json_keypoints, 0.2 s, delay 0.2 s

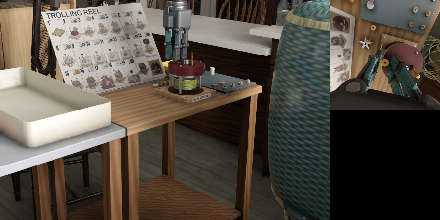R 638 -101 132, 1 -1 -100, -99 13 -1, 27. Camera -363 1101 473, 62 -71 -33, -75 -66 1
{"arm": {"points": [636.8, -100.4, 252.1, 661.6, -104.2, 132.4, 615.3, -98.1, 131.8]}}

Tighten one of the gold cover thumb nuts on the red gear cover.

{"arm": {"points": [637.2, -100.9, 251.8, 654.5, -84.6, 131.8, 622.0, -118.3, 131.7]}}
